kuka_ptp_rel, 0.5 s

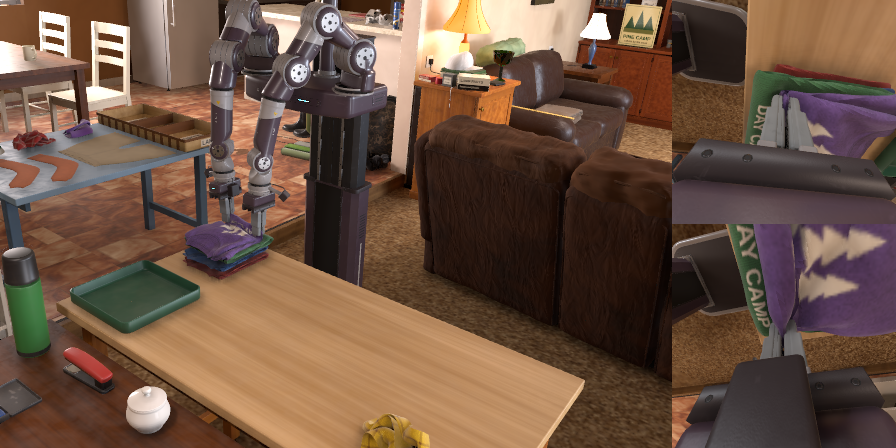R joints -19 56 64 57 -98 -5 27, 352 -65 891, 2 10 -99, 100 0 1, 7. L joints -22 50 83 32 -5 12 -64, 360 72 890, 4 0 -100, 100 -1 4, 7. Torso joints 977. Base. Camera 1687 1287 1711, -75 -52 -40, -59 81 5

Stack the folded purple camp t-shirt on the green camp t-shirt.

R: PTP_REL {A1 0.32, A2 -1.62, A3 1.78, A4 -0.38, A5 0.33, A6 -0.47, A7 -0.54}
R: GRIP(39.6)
L: PTP_REL {A1 0.28, A2 -1.67, A3 0.88, A4 1.30, A5 2.06, A6 -0.81, A7 -2.31}
L: GRIP(12.4)
